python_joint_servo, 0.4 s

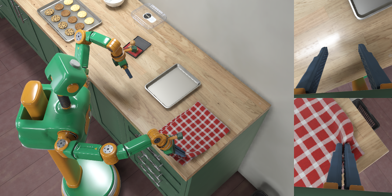R joints 103 15 -100 47 -92 62 29, 599 -116 944, 57 7 -82, 11 -99 -1, 3. L joints 7 123 25 114 -59 95 57, 299 291 1034, 23 11 -97, 42 -91 -1, 60. Torso joints 712. Camera 519 -808 2439, -6 55 -83, 100 8 -2
right.servo_j([1.795, 0.267, -1.744, 0.826, -1.613, 1.078, 0.502])
right.gripper.move(0.003)
left.servo_j([0.121, 2.148, 0.441, 1.984, -1.025, 1.650, 0.996])
left.gripper.move(0.060)
torso.move(0.712)

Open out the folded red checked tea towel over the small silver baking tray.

right.servo_j([1.858, 0.228, -1.708, 0.733, -1.572, 1.159, 0.430])
right.gripper.move(0.005)
left.servo_j([0.120, 2.148, 0.442, 1.984, -1.024, 1.649, 0.996])
